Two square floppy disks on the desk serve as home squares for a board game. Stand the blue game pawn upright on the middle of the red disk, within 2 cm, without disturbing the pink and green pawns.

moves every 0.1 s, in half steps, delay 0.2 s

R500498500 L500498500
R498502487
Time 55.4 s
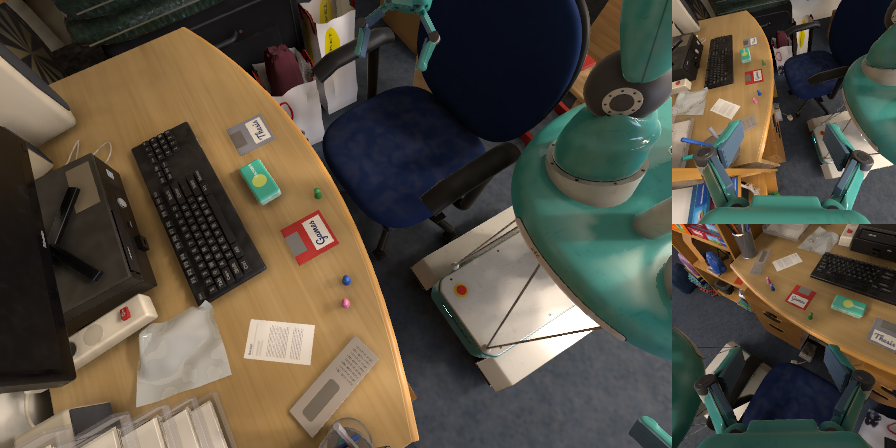C568 R516602363472566431410508544096e587526375 L550588232469558576595513529096e631535217

R494510468
R486522445 L502498500
R479532423502498500500
R477538413504496501500
R477540411506494501488
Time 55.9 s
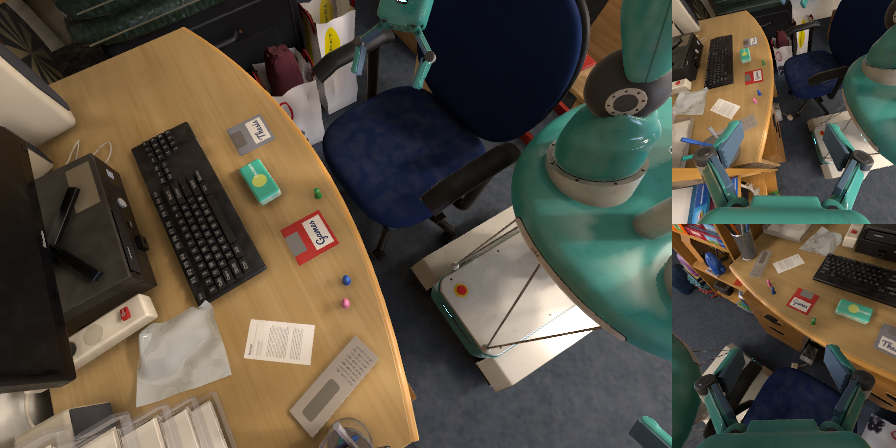C568 R513606354472567431410508543096e586526375 L550588232469558576595513529096e630535217

R477540411506494501500
R477540411506494501480
R479542411506492501500
R479546413508492501479
R477546413508494503500
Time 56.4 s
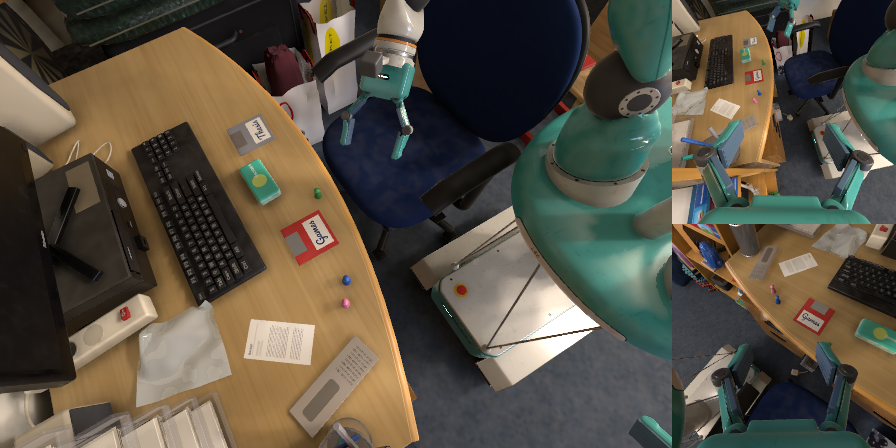C568 R507618330476570433408505538074e576529374 L550588232469558576595513529096e631535217

R477548415506494503480
R478550417506492501500
R478554417506492501500
R481552425506494501500
R484546440506496503500
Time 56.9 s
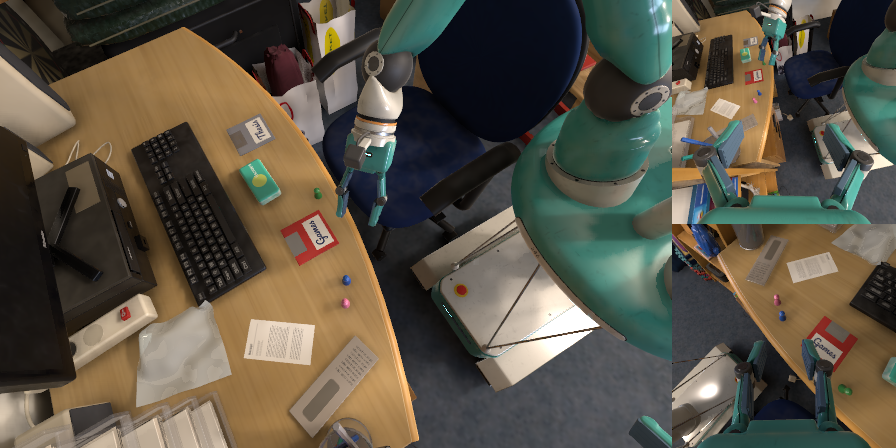C568 R501632306481575436405502531046e559536366 L550588232469558576595513529096e631535217

R487536457504496503500
R491528470
R495516483502498500500
R499504494
hold
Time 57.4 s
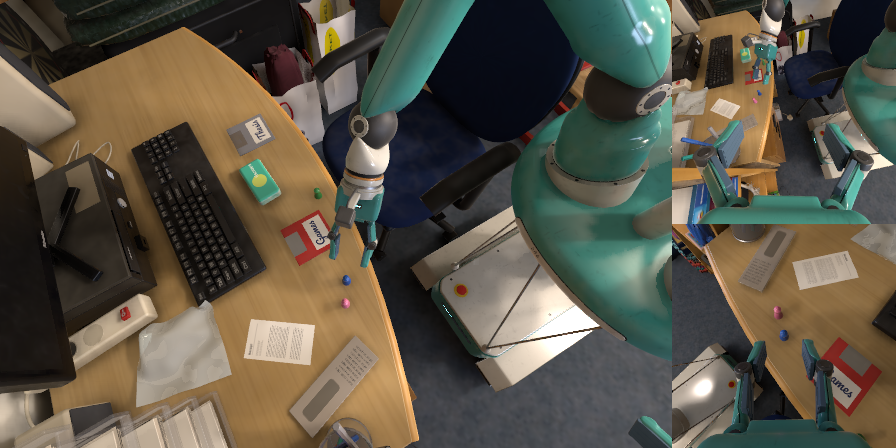C568 R497643293483577438404500528046e547544356 L550588232469558576595513529096e631535217

hold
hold
hold
hold
R502496502
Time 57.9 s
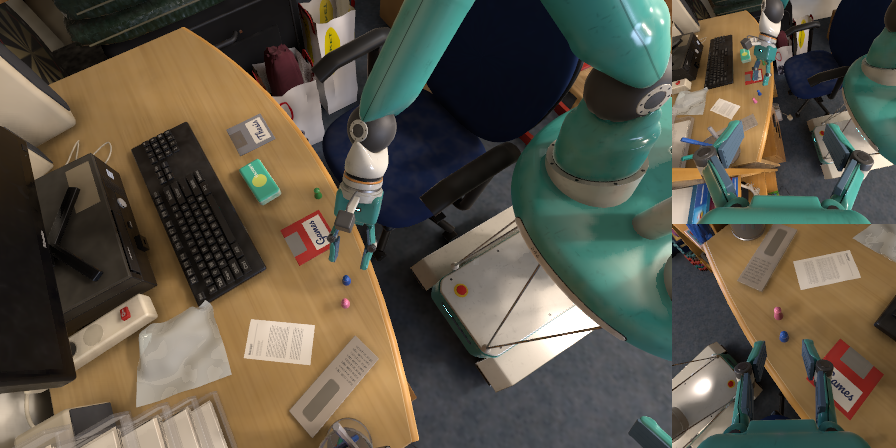C568 R497644292483577439404500527046e546544355 L550588232469558576595513529096e631535217

hold
R500496500
R500496500
hold
R500500498
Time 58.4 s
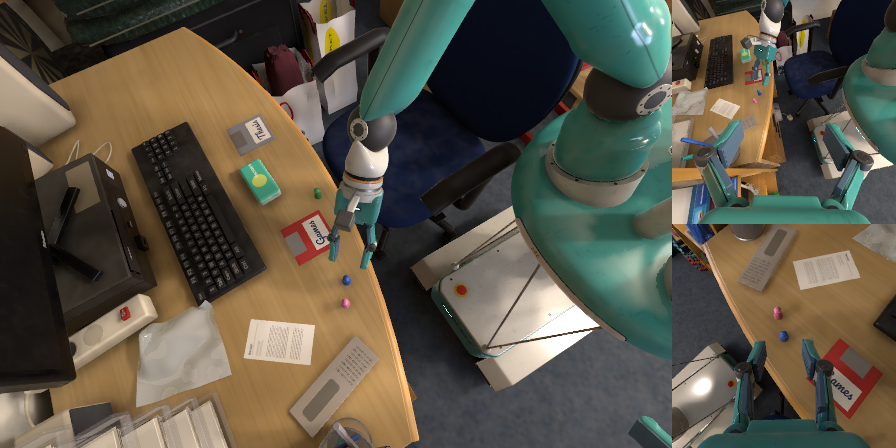C568 R497643293483577439404500527046e546544355 L550588232469558576595513529096e631535217

R498512489
R495522481
R494528477
R494526477498500502500
R495522481
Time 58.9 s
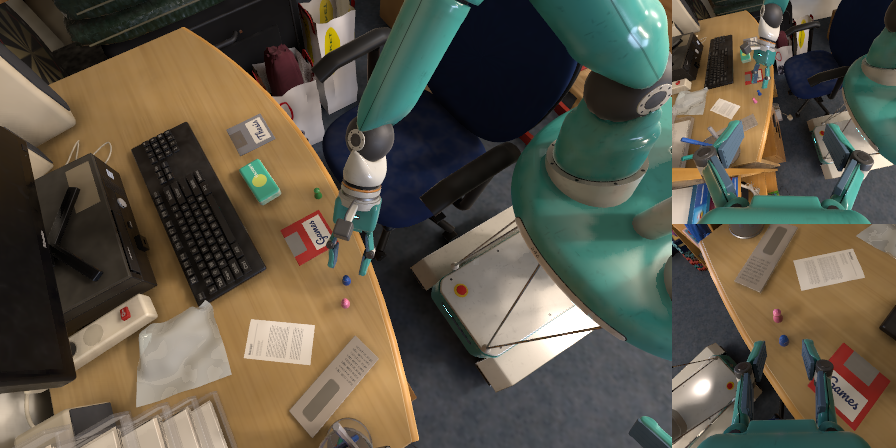C568 R496647290483577439404500527046e544546354 L550588232469558576595513529096e631535217

R497518485500500500460
R498512489500500500460
R499506492500502500460
R499500496
R500498500500500500500
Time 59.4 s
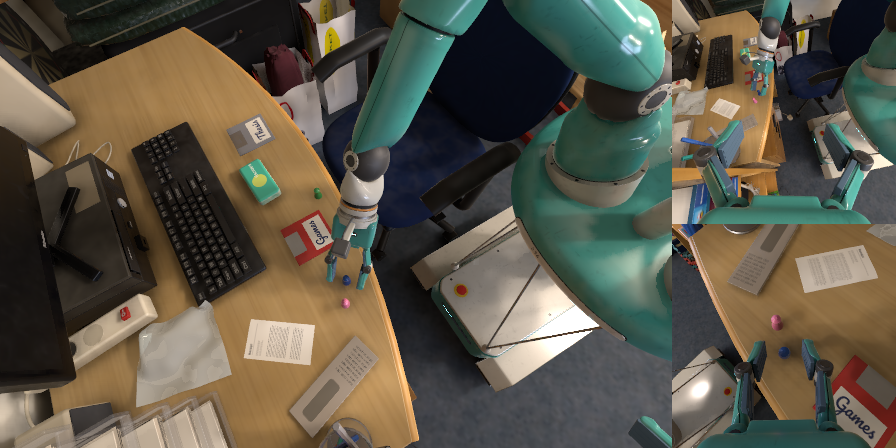C568 R495653285483577438404500527046e540551350 L550588232469558576595513529096e631535217

R500498500500498500460
R500498500500500500468
hold
R502496500
hold
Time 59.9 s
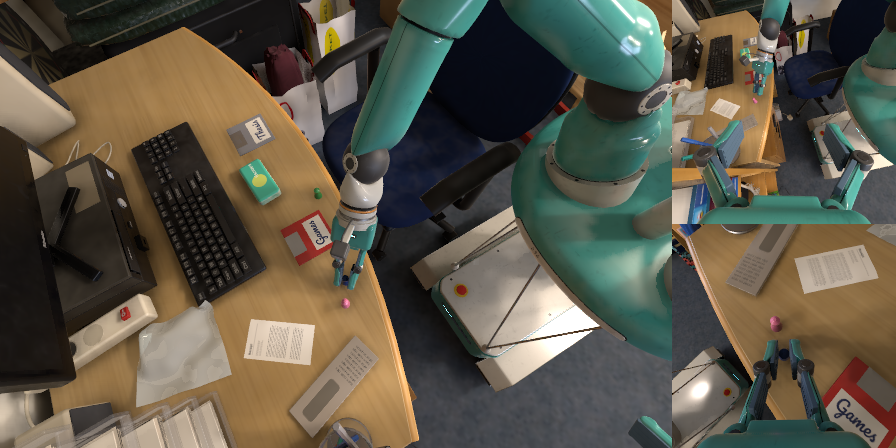C568 R495653285482577439404500528014e539552349 L550588232469558576595513529096e631535217

hold
R500494502
R497478508500504500500
R489462516500508500500
R471456537500510500500
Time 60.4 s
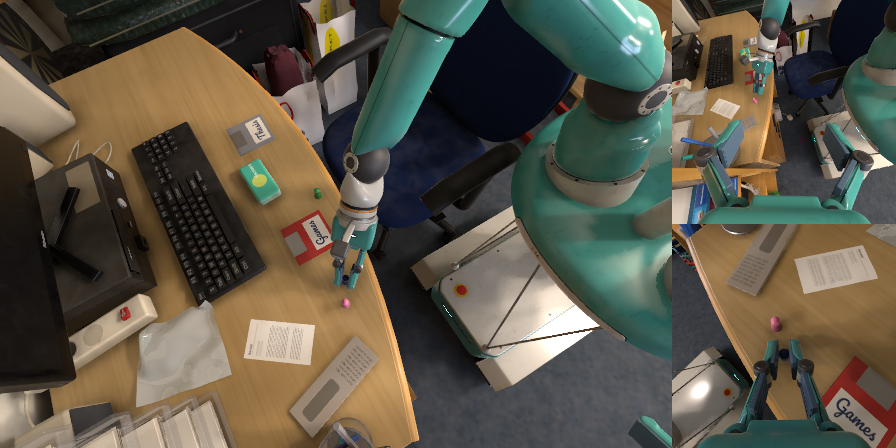C568 R495653285482577439404500528013e540552349 L550588232469558576595513529096e631535217

R453458559500514500500
R442474573500516500500
R442490573500516500500
R450506564500514500500
R461516550500512500500
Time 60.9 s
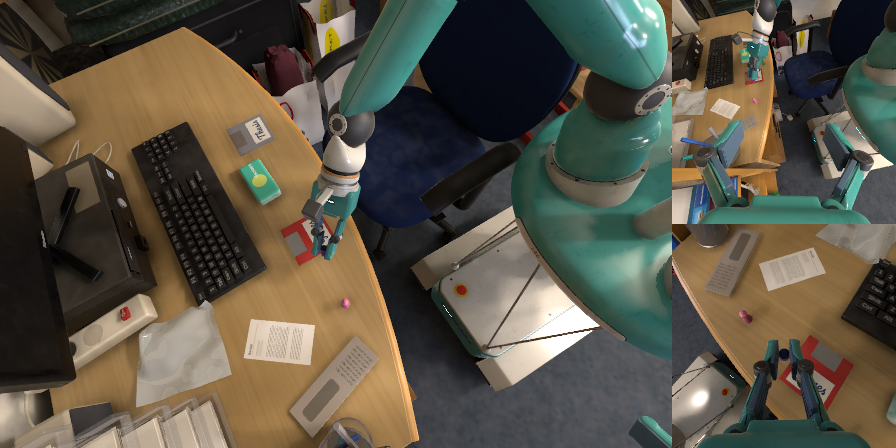C568 R484644299475577441408500539013e543547356 L550588232469558576595513529096e631535217

R474522532500510500500
R487522518
R497514508502504502500
hold
hold
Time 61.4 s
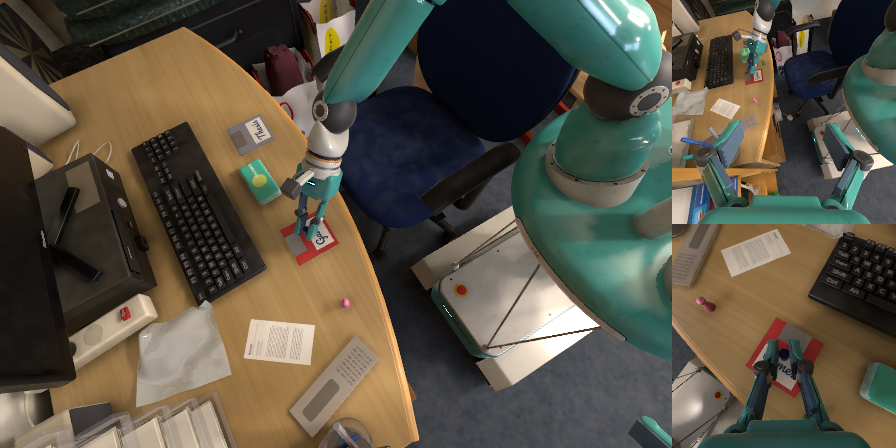C568 R476649309470577443412501547013e540552360 L550588232469558576595513529096e631535217

hold
hold
R500506500498500498500
R500514500
R500514500
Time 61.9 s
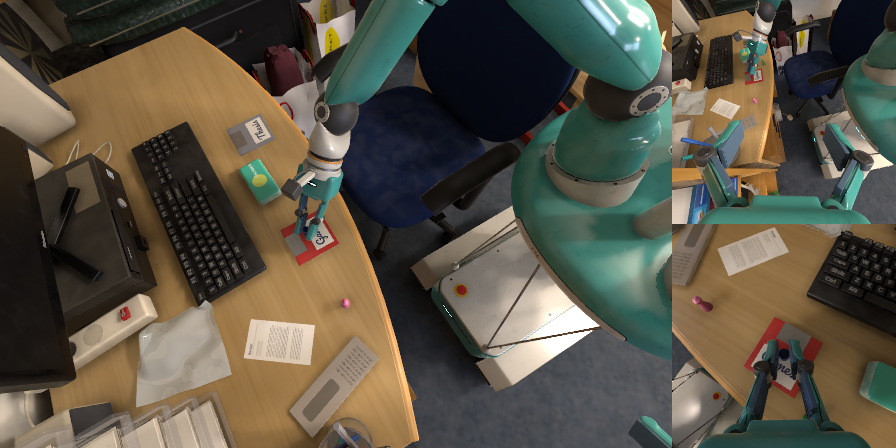C568 R476649309469577444412500548013e540552360 L550588232469558576595513529096e631535217

R500508500
R502502500
hold
hold
hold
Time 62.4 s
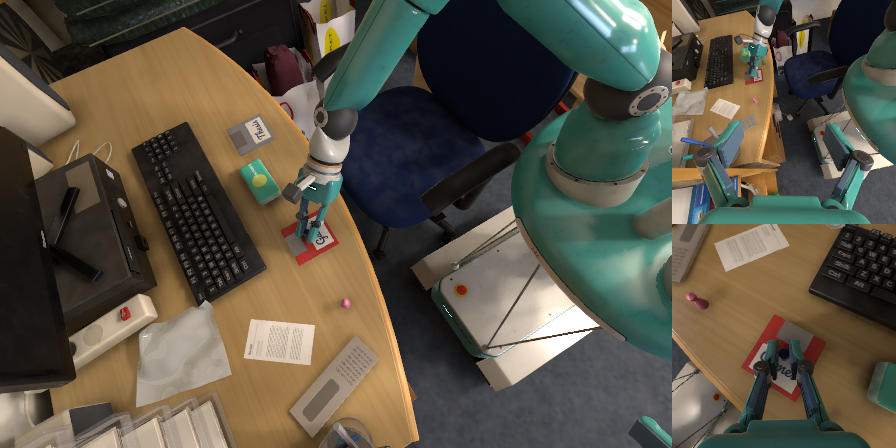C568 R476652308470577444412501548013e538555360 L550588232469558576595513529096e631535217

R500496500500500500528
hold
hold
hold
hold
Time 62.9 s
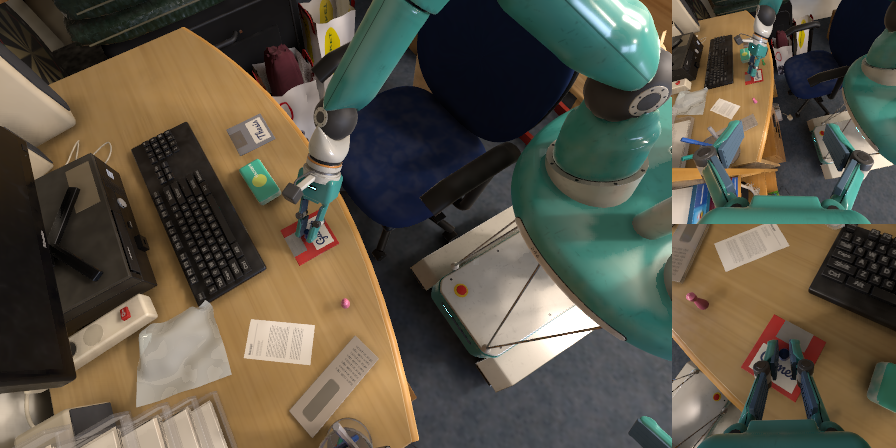C568 R476652308470577444412501548016e539555360 L550588232469558576595513529096e631535217

hold
hold
hold
R503488505
R508472512
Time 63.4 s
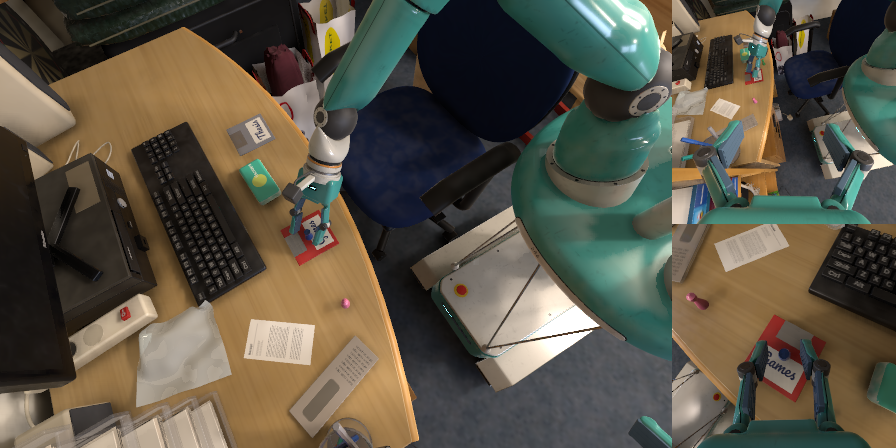C568 R476652308470577444412501548042e539555360 L550588232469558576595513529096e631535217

R512448523500500500511
R519428532
R522418538500500500529
R523418541
R522428538500498500528
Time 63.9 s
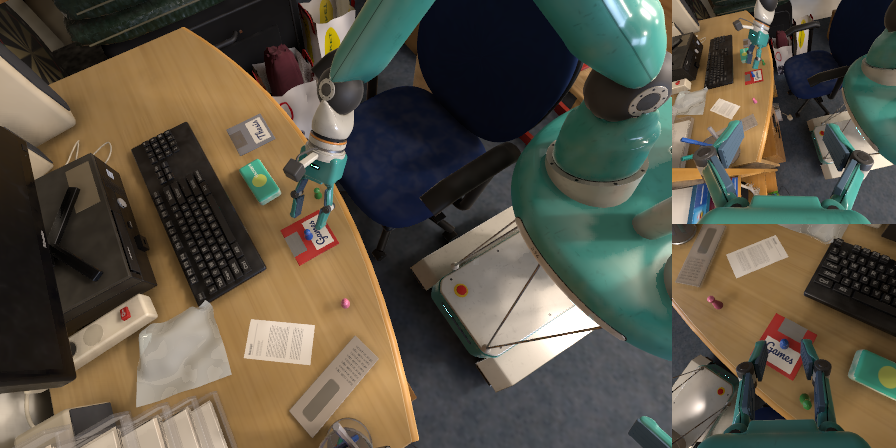C568 R479640314470577444412501548047e545548363 L550588232469558576595513529096e631535217

R517444529
R511464520
R504484509
hold
hold
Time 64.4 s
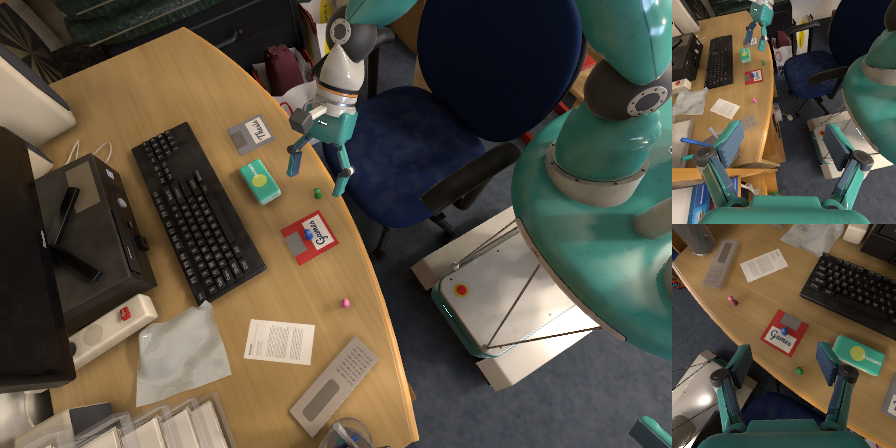C568 R483625322470577443412500547080e557538368 L550588232469558576595513529096e631535217

hold
hold
hold
hold
hold
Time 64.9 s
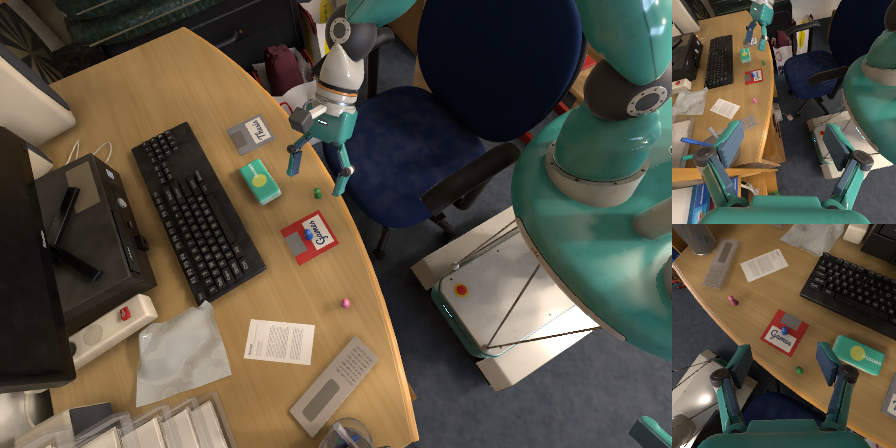C568 R483626322470577443412500547080e557538368 L550588232469558576595513529096e631535217

hold
hold
hold
hold
hold
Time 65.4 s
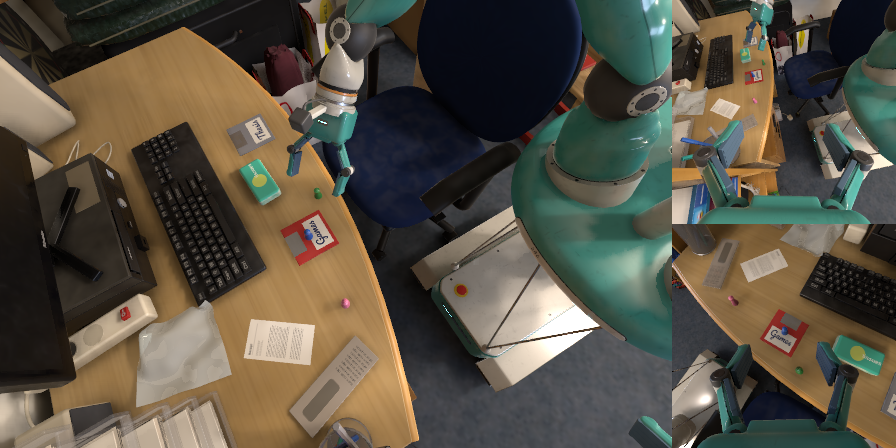C568 R483626322470577443412500547080e557538368 L550588232469558576595513529096e631535217

hold
hold
hold
hold
hold
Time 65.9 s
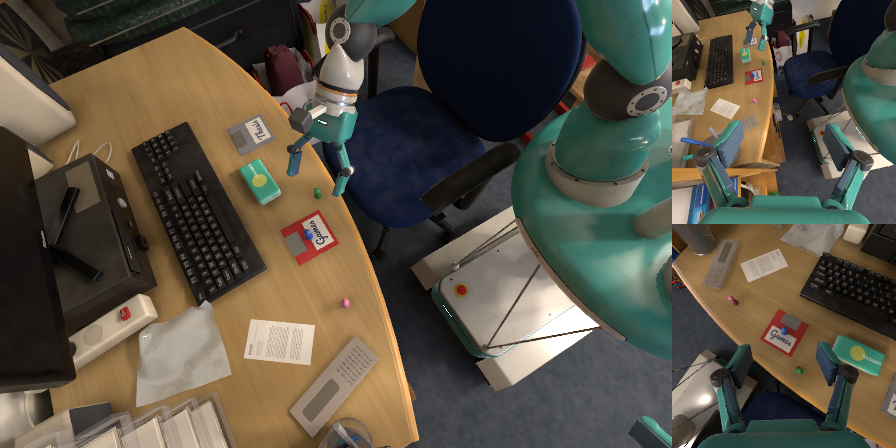C568 R483626322470577443412500547080e557538368 L550588232469558576595513529096e631535217

done
